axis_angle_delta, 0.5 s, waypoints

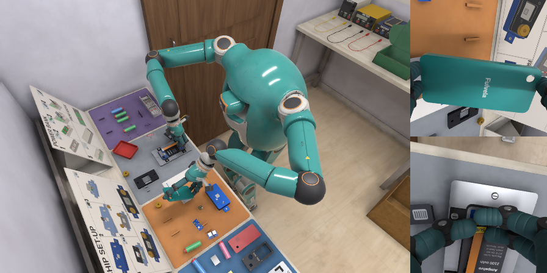R 385 -79 25, -8 1 -100, -28 96 3, 2, tips 0 -11 128, 12 4 128, -12 12 132. L 516 217 130, 61 -4 -79, 79 8 61, 120, tips 0 70 145, 12 -66 147, -12 -68 147. Base. Camera 661 646 1008, -32 -55 -78, -86 51 0

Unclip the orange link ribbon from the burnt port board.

right position: 0.2 0.2 0.3; gripper: 0.0; thumb: 0.0 0.3 0.0; index: 0.0 0.0 0.0; middle: 0.0 -0.8 -0.5
left position: 0.0 0.0 0.0; gripper: 10.4; thumb: 0.0 -1.4 0.3; index: 0.0 0.9 0.2; middle: 0.0 0.9 0.2
